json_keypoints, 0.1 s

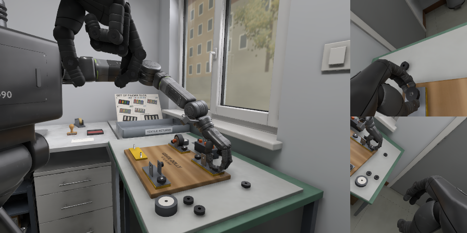R 416 -157 347, 0 0 -100, 82 58 0, 37, tips 15 21 124, 24 72 125, 6 73 125, -10 40 66, -22 39 59. L 588 263 57, 0 0 -100, -89 45 -1, 20, tips 17 -26 124, 24 -63 126, 6 -60 125, -10 -43 56, -22 -42 51. Base. Camera 567 -385 335, -20 97 -15, 98 21 2
{"right": {"points": [416.2, -157.2, 466.9, 393.1, -173.9, 346.9, 439.5, -141.0, 346.9], "thumb": [14.8, 20.9, 124.4], "index": [23.5, 72.4, 125.5], "middle": [6.0, 72.9, 124.9], "ring": [-9.6, 40.2, 65.6], "little": [-21.6, 39.3, 59.0]}, "left": {"points": [587.5, 263.9, 176.8, 570.3, 272.3, 56.6, 605.9, 254.5, 56.9], "thumb": [16.9, -26.5, 124.1], "index": [24.2, -62.5, 125.6], "middle": [5.7, -60.0, 125.1], "ring": [-10.2, -43.4, 55.7], "little": [-22.1, -42.1, 51.0]}, "base": [0.0, 0.0, 0.000]}

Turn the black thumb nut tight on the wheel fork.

{"right": {"points": [416.0, -157.5, 466.9, 393.0, -174.0, 346.9, 439.2, -141.2, 347.0], "thumb": [14.4, 20.9, 124.2], "index": [23.7, 72.0, 125.7], "middle": [6.1, 72.2, 125.0], "ring": [-9.6, 40.2, 65.7], "little": [-21.3, 39.3, 58.7]}, "left": {"points": [586.6, 263.1, 177.1, 576.1, 268.7, 57.0, 597.9, 256.4, 57.1], "thumb": [16.4, -52.0, 115.1], "index": [21.5, -48.1, 120.6], "middle": [5.7, -47.5, 119.1], "ring": [-10.2, -43.1, 55.6], "little": [-21.7, -42.2, 51.1]}, "base": [-0.2, -0.1, 0.000]}
